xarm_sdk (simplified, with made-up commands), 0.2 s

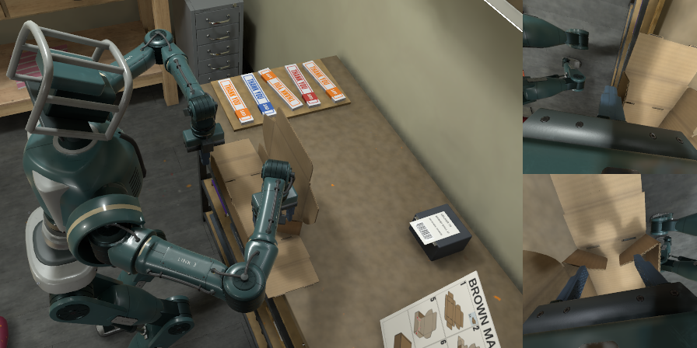R 455 -189 899, 3 1 -100, -100 1 -3, 83. L 351 92 886, 0 -2 -100, 100 -1 0, 0. Base. Camera 89 -892 2039, 27 58 -77, 93 -36 5
right.set_servo_cartesian([455.5, -189.5, 899.3, -178.4, 0.4, -90.4])
right.set_gripper_position(641)
left.set_servo_cartesian([350.8, 92.4, 886.1, -179.9, 1.0, 89.5])
left.set_gripper_position(0)
base.move(0.0, 0.0, 0.0)

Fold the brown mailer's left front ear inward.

right.set_servo_cartesian([454.0, -191.3, 881.3, -179.4, 0.3, -90.4])
right.set_gripper_position(650)
left.set_servo_cartesian([375.5, 93.0, 867.1, -179.8, -0.6, 89.5])
left.set_gripper_position(3)
